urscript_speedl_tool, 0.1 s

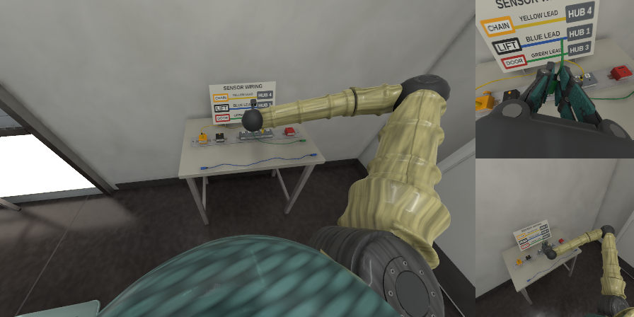R 65 470 719, 3 51 86, 92 32 -22, 12. Base. Camera 670, 0 74 68, 100 0 0

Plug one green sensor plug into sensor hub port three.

speedl(in_tool([-0.060, 0.152, 0.045, 0.33, 0.53, -0.42]), a=5)
rq_move(254)
set_base([0.000, 0.000, 0.00])
